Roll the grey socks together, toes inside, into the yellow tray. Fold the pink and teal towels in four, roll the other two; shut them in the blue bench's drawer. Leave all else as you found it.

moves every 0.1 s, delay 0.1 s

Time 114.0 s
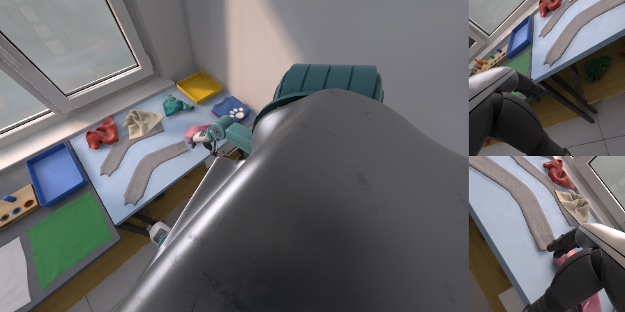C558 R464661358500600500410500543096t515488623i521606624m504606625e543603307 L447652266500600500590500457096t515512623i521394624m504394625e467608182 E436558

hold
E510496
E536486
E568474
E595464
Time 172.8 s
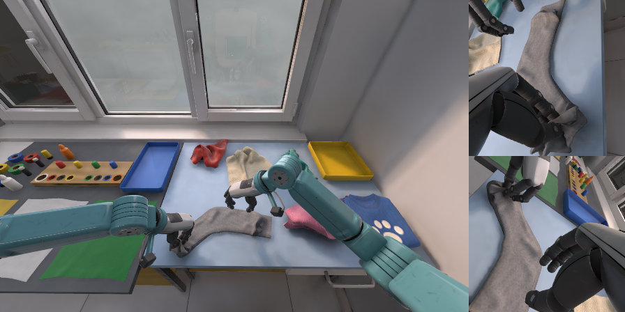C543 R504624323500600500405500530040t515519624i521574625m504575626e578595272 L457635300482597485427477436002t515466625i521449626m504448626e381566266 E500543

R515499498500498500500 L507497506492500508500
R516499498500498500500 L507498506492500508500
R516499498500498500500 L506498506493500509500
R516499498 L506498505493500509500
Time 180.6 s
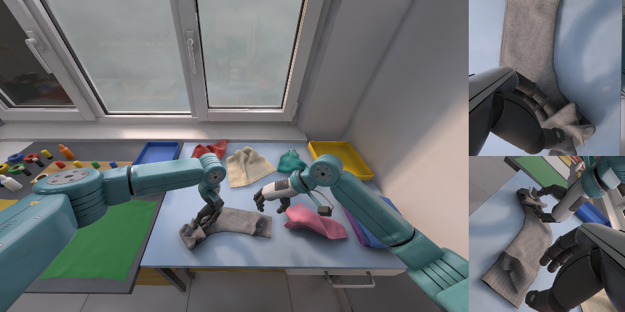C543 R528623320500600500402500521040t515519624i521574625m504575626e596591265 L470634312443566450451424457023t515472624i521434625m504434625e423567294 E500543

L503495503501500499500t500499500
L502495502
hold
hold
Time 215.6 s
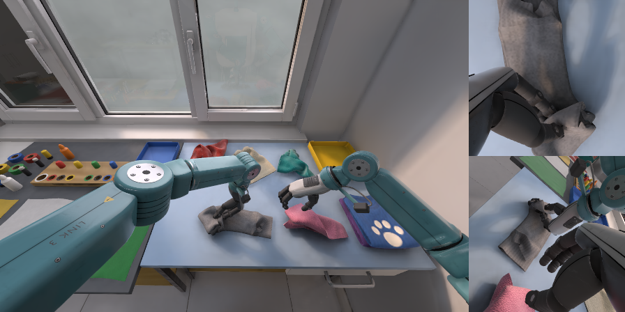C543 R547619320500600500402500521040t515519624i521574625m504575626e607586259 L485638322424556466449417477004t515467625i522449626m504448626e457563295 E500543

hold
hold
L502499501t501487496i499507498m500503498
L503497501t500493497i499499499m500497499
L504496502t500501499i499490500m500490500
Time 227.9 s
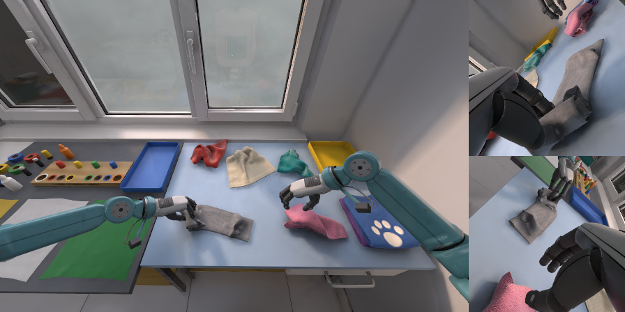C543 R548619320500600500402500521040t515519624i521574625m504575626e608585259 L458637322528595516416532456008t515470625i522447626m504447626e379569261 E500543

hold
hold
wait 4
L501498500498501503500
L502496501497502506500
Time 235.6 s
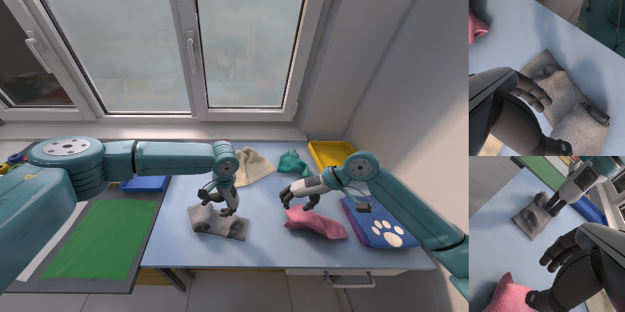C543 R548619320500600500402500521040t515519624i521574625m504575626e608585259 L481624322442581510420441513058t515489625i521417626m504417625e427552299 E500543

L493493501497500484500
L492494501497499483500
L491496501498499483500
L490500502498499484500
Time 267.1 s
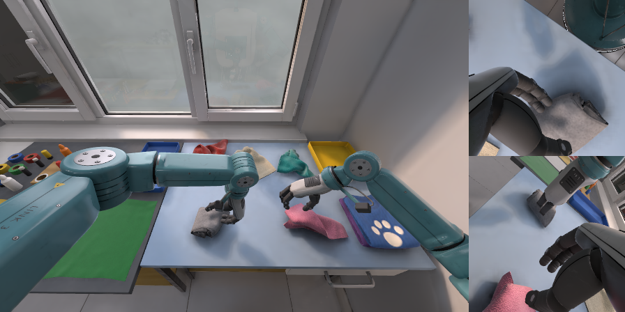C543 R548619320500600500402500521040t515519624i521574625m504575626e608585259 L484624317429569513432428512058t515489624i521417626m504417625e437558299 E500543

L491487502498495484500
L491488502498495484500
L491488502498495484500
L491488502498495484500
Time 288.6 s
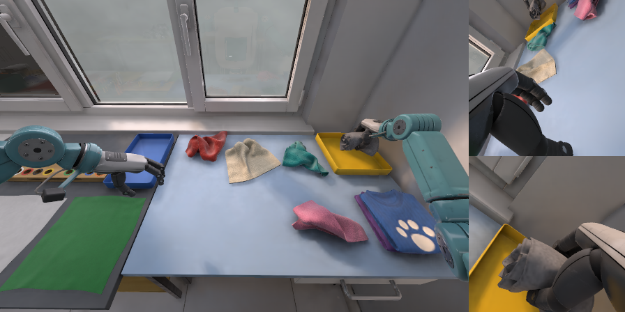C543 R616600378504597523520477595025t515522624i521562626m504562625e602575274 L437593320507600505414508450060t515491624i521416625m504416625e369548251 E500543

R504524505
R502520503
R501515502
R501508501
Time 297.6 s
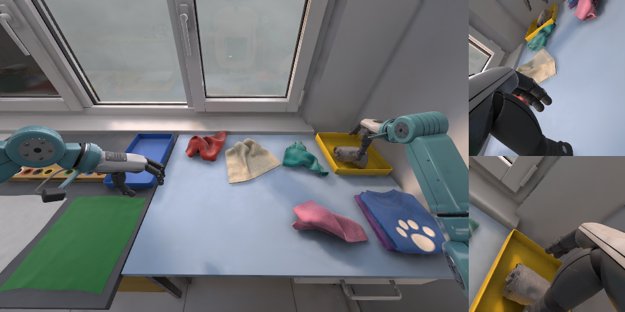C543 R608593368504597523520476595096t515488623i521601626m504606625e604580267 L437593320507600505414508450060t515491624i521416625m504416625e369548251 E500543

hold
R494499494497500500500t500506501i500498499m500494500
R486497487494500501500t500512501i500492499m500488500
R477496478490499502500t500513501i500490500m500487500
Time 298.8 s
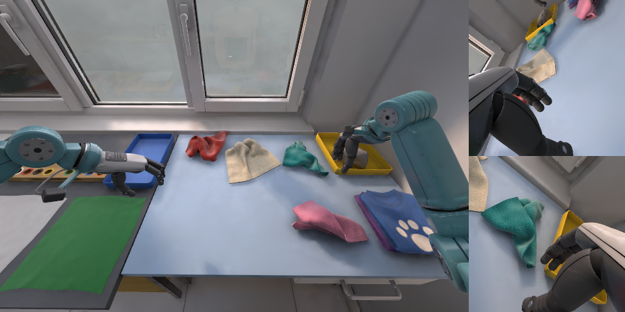C543 R580592342496598480518520596053t515510624i521578626m504579625e601579271 L437593320507600505414508450060t515491624i521416625m504416625e369548251 E500543

R471511479481501504500t500505500e498489511
R471512479481501504500t500501500m500500501e496491510
R472512480482501503500t500505500i500497500m500499500e497490509 L500500500
R477509483486501503500t500502500i500500499m500499500e499490507
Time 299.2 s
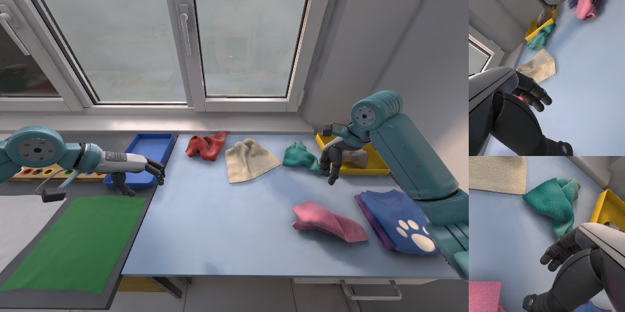C543 R567596331491588454517547587048t515514624i521577626m504577626e600575275 L437593320507600505414508450060t515491624i521416625m504416625e369548251 E500543

R484507488490501502500t500503500i500499500e500492505
R492504494494501502500t500501500i500502500m500501500e500496503
Rm500501500
hold
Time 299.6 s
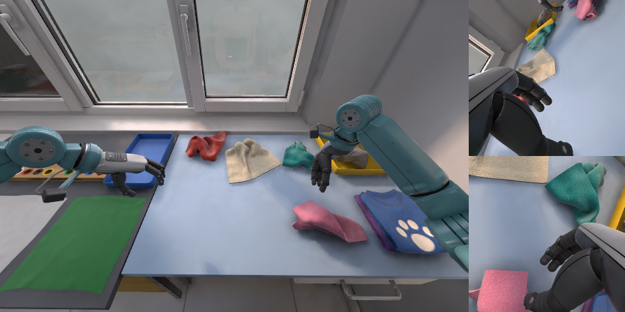C543 R561599327488581443517558580045t515516624i521576625m504577625e600571278 L437593320507600505414508450060t515491624i521416625m504416625e369548251 E500543

R500499500
hold
R499502500500499500500
R498505500500498500500e502498500
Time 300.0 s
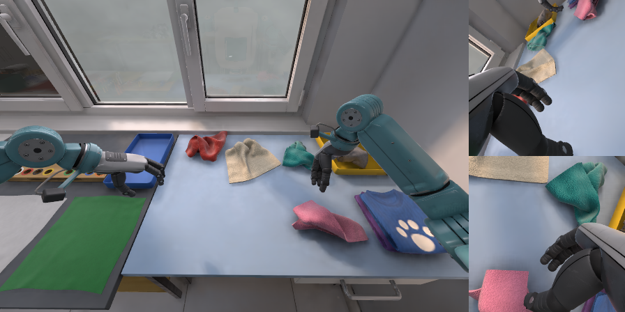C543 R561598327488582443517558580046t515516624i521577625m504577625e600571278 L437593320507600505414508450060t515491624i521416625m504416625e369548251 E500543

R497510499499496500500e503496500
R497513498498495500500e503495500
R496515498498494500500e503495500
R495516498498494501500e503495501
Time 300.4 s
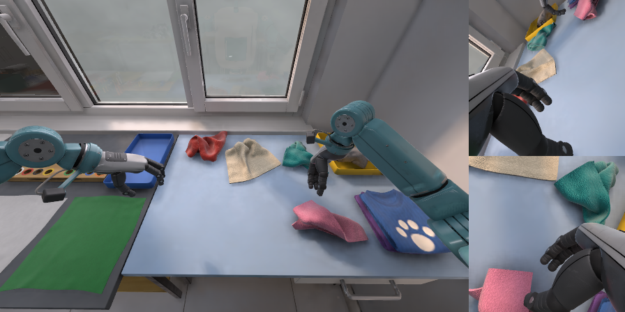C543 R560603326492580441512560579046t515516624i521577625m504577625e601570278 L437593320507600505414508450060t515491624i521416625m504416625e369548251 E500543

R495517498497494501500e503496501
R496517498498494501500e501498501
R497516497498495500500
R497516496498495500500
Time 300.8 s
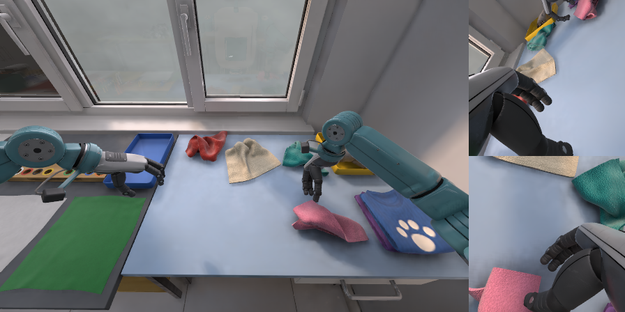C543 R558610325496578438505562578046t515516624i521577625m504577625e601568278 L437593320507600505414508450060t515491624i521416625m504416625e369548251 E500543

R498515497498496500500
R499512498498497500500
R499507498499498500500
hold
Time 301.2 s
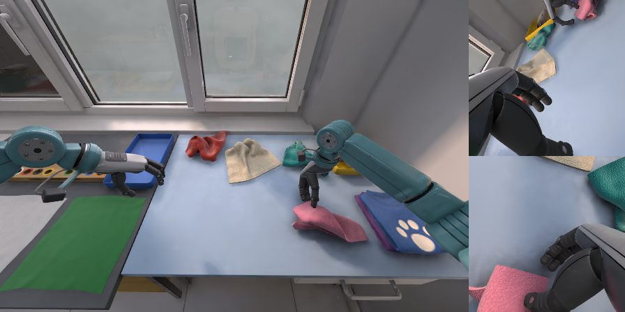C543 R558615324500576435501565576046t515516624i521577625m504577625e600570278 L437593320507600505414508450060t515491624i521416625m504416625e369548251 E500543

hold
hold
R500501496
R501501493
R501500491
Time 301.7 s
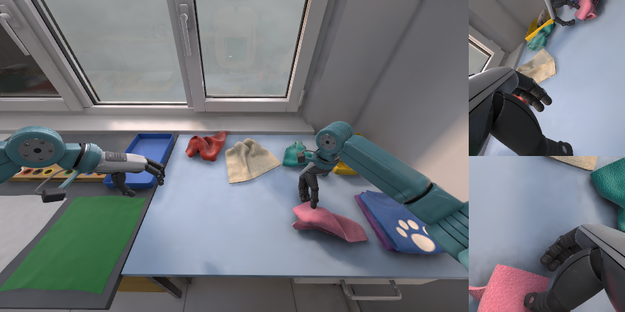C543 R558616323500576435500565576046t515516624i521577625m504577625e600571277 L437593320507600505414508450060t515491624i521416625m504416625e369548251 E500543

R501500492
R501500495
hold
hold
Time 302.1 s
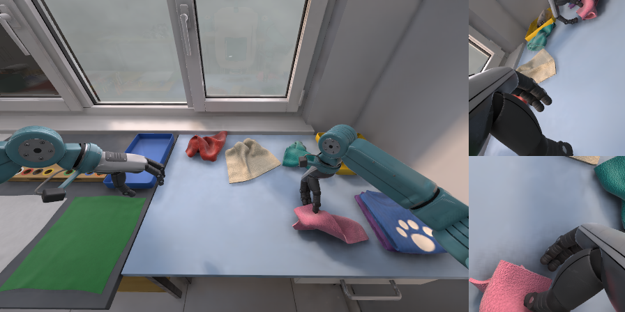C543 R558616320500576435500565576046t515516624i521577625m504577625e602572275 L437593320507600505414508450060t515491624i521416625m504416625e369548251 E500543

Rt500503500i500497500m500497500
Rt500505500i500495500m500495500
Rt500505500i500495500m500495500
R500500499t500504500i500495500m500495500
Rt500504500i500495500m500495500
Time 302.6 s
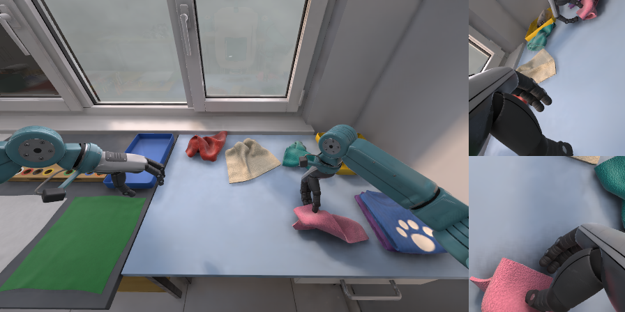C543 R558616320500576435500565576036t515521624i521572625m504572625e602572275 L437593320507600505414508450060t515491624i521416625m504416625e369548251 E500543

Rt500504500i500495500m500495500
Rt500504500i500495500m500495500
Rt500505500i500495500m500495500
Rt500505500i500495500m500495500
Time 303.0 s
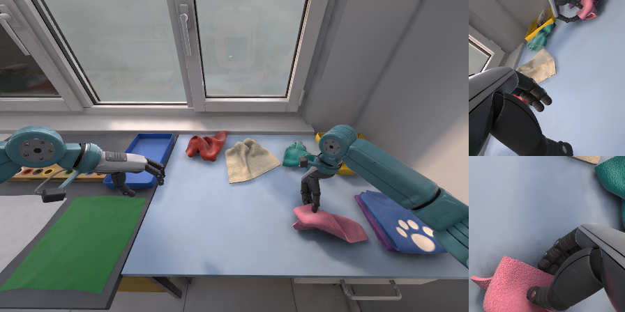C543 R558616319500576435500565576026t516525625i521566625m504566625e603572275 L437593320507600505414508450060t515491624i521416625m504416625e369548251 E500543

Rt499505500i500495500m500495500
Rt499505500i500495500m500495500
Rt500505500i500495500m500495500
Rt500505500i500495500m500495500
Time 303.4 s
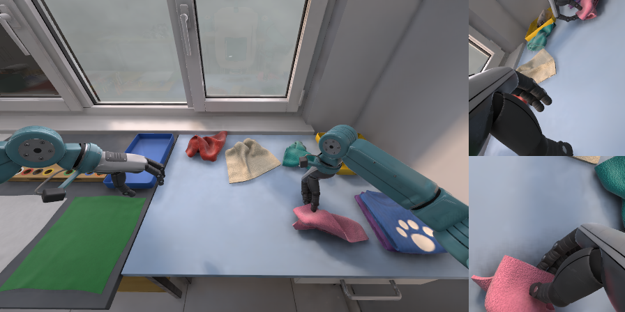C543 R558616319500576435500565576014t515531625i521560626m504560626e603572275 L437593320507600505414508450060t515491624i521416625m504416625e369548251 E500543

Rt500505500i500494500m500494500
Rt500506500i500494500m500494500
Rt500506500i500494500m500494500
Rt500506500i500494499m500494500
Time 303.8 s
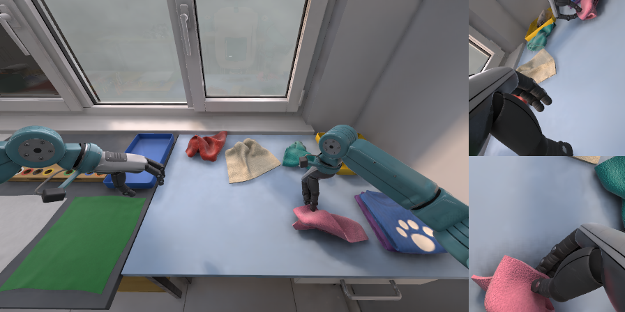C543 R558616319500576435500565576002t515536625i521554626m504553626e603572275 L437593320507600505414508450060t515491624i521416625m504416625e369548251 E500543

Rt500508499i500493498m500494499
Ri500495498m500497498
Rt501513496i499492497m500495497
Rt501518494i499489496m501494497
Rt501519493i498487495m501493496
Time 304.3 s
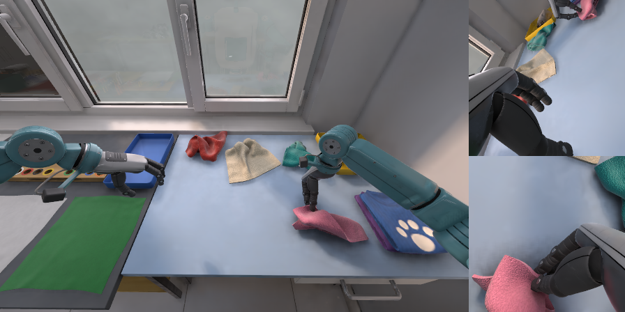C543 R558616320500576435500565576000t515537626i522552626m503551626e603572275 L437593320507600505414508450060t515491624i521416625m504416625e369548251 E500543

hold
hold
Rm501494497
hold
R500499499
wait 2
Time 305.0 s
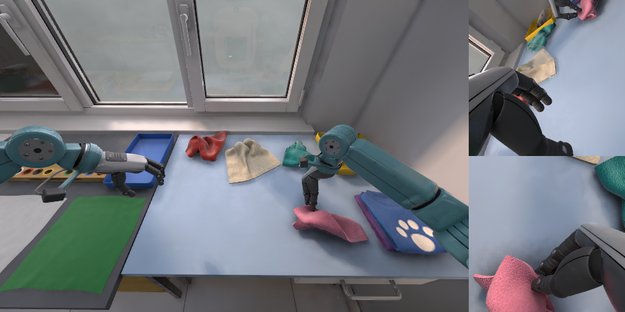C543 R558616319500576435500565576000t515537626i520551626m505550626e603572275 L437593320507600505414508450060t515491624i521416625m504416625e369548251 E500543

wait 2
R501500499
hold
R500499499
hold
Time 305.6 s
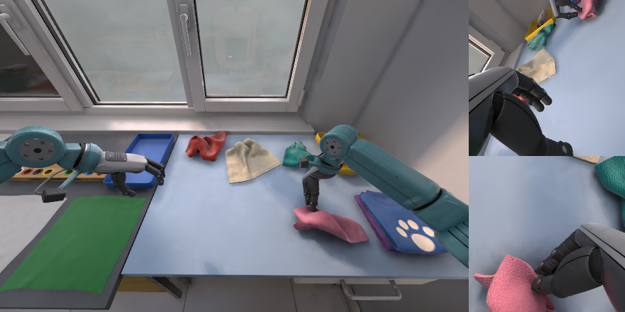C543 R558616319500576435500565576000t515537626i520551626m505550626e603571275 L437593320507600505414508450060t515491624i521416625m504416625e369548251 E500543

hold
hold
R500500499
hold
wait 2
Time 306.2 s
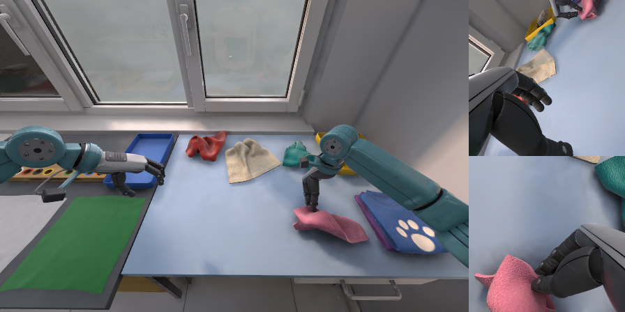C543 R558615319500576435500565576000t515537626i520551626m505550626e603571275 L437593320507600505414508450060t515491624i521416625m504416625e369548251 E500543

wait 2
R499492500504499500500
R497484501508498501500
R495475501512497501500
R493469502514496501500
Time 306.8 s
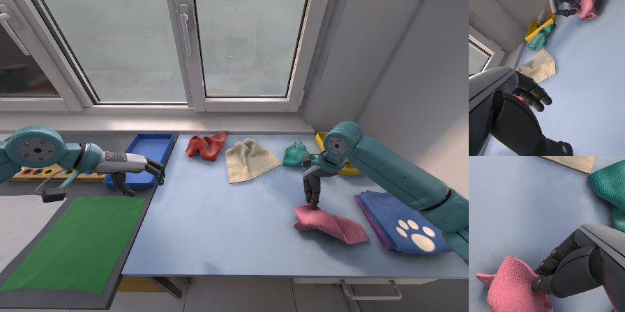C543 R558612319501580440499560580000t515537626i520551626m505550626e605571274 L437593320507600505414508450060t515491624i521416625m504416625e369548251 E500543

R493465502516496501500
R491465502516496501500
R489466502515496501500
R486468503514495501500
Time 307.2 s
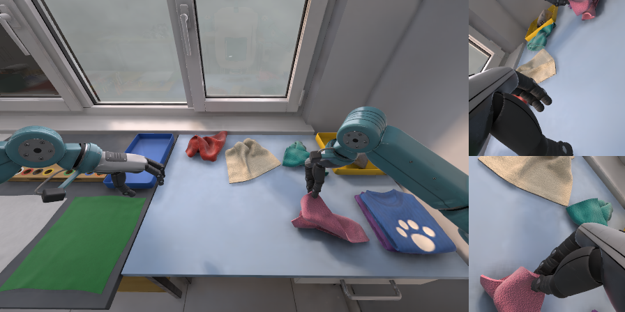C543 R555599320502591459494541591000t515537626i520551626m505550626e608567273 L437593320507600505414508450060t515491624i521416625m504416625e369548251 E500543

R484470504514495502500
R482471505513495503500
R481471504512495503500e496490508
R481471504512495502500
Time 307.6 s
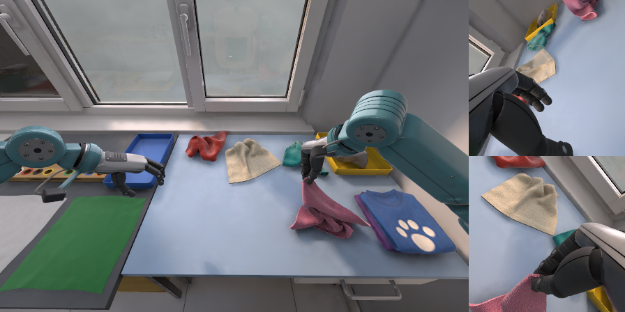C543 R548586323502598479486521597000t515537626i520551626m505551626e608564275 L437593320507600505414508450060t515491624i521416625m504416625e369548251 E500543

R481472504513495502500
R481472504513495503500
R482472505513495503500
R482471505512494503500
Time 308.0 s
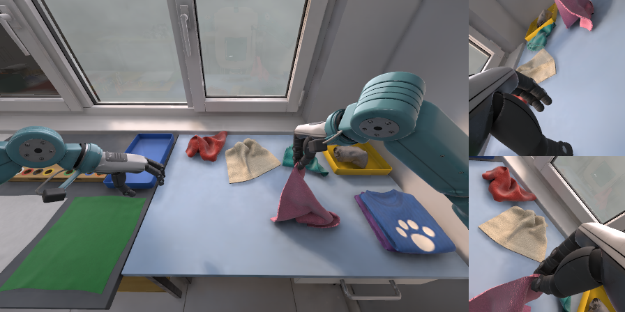C543 R540574325500600498478502598000t515537626i520551626m505551626e605560279 L437593320507600505414508450060t515491624i521416625m504416625e369548251 E500543

R482472505512494503500
R483471506513494504500
R484471506513494505500
R485471506512493505500
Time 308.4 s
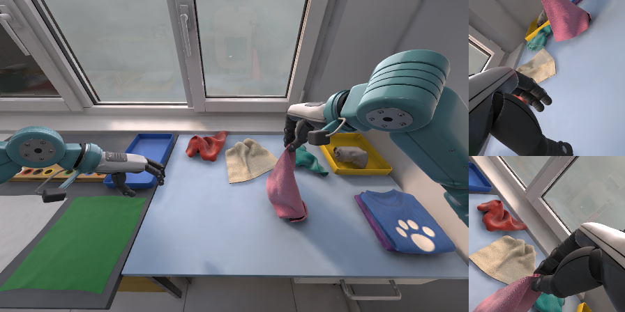C543 R531560329493598518470481593000t515538626i520551626m505551626e602558282 L437593320507600505414508450060t515491624i521416625m504416625e369548251 E500543

R485472506512493504500
R485472506512494504500
R488477505510495504500
R492484504507496503500
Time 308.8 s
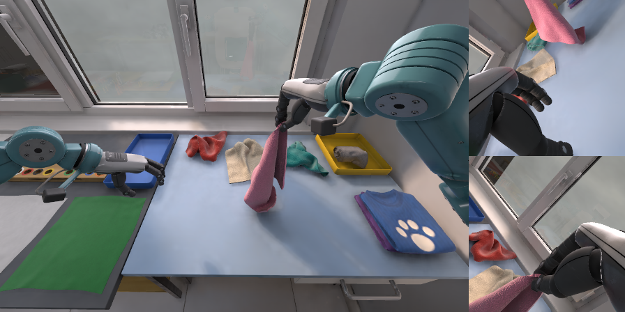C543 R525548332485593534463463585000t515538626i520551626m505551626e600555285 L437593320507600505414508450060t515491624i521416625m504416625e369548251 E500543

R496492502504498502500
R498497501
hold
hold
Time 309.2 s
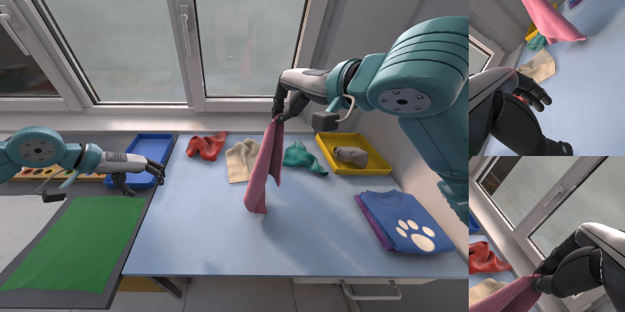C543 R523545333482591538462458582000t515538626i520551626m505551626e599555285 L437593320507600505414508450060t515491624i521416625m504416625e369548251 E500543

hold
hold
hold
hold
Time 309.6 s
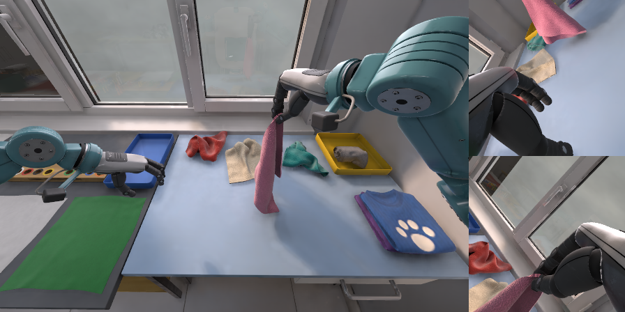C543 R523545333482591538462458583000t515538626i520551626m505551626e599555285 L437593320507600505414508450060t515491624i521416625m504416625e369548251 E500543

hold
hold
hold
hold
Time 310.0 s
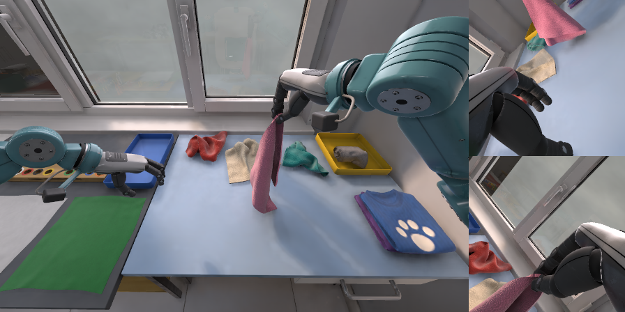C543 R523545333482591538462458583000t515538626i520551626m505550626e599555285 L437593320507600505414508450060t515491624i521416625m504416625e369548251 E500543

hold
hold
hold
hold
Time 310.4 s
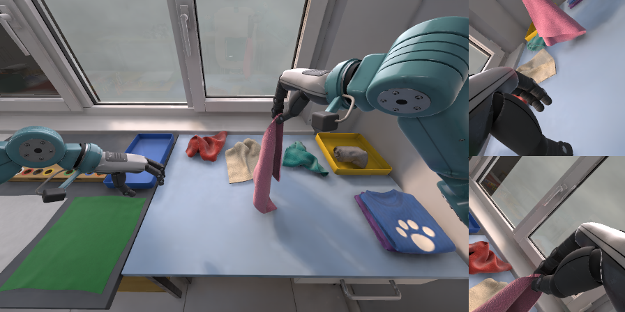C543 R523545333482591538462458583000t515538626i520551626m505550626e599555285 L437593320507600505414508450060t515491624i521416625m504416625e369548251 E500543

hold
hold
hold
hold
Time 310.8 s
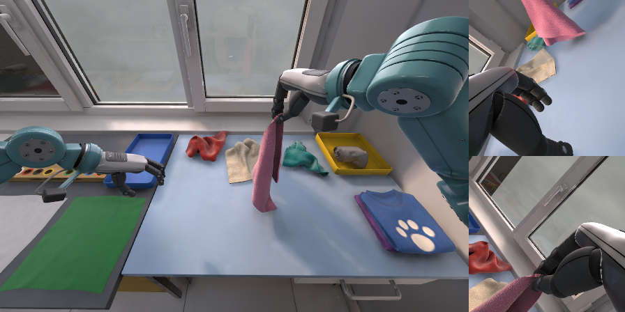C543 R523545333482591538462458583000t515538626i520551626m505550626e599555285 L437593320507600505414508450060t515491624i521416625m504416625e369548251 E500543

hold
hold
hold
hold
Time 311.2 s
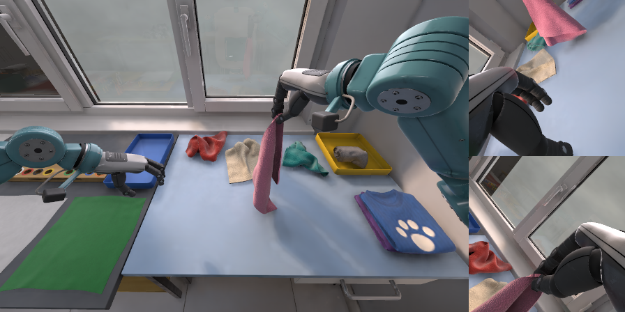C543 R523545333482591538462458583000t515538626i520551626m505550626e599555285 L437593320507600505414508450060t515491624i521416625m504416625e369548251 E500543

hold
hold
hold
hold
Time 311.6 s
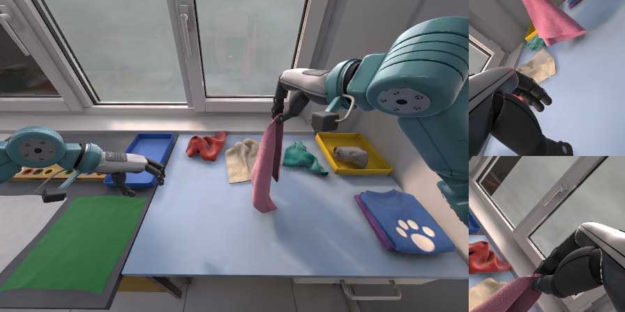C543 R523545333482591538462458583000t515538626i520551626m505550626e599555285 L437593320507600505414508450060t515491624i521416625m504416625e369548251 E500543

L507499499501501497500t500494500i500505500m500505500
L515499499503502494500
L524499498504503491500t500494500i500505500m500505500
L530498498505503489500t500499500i500501500m500501500
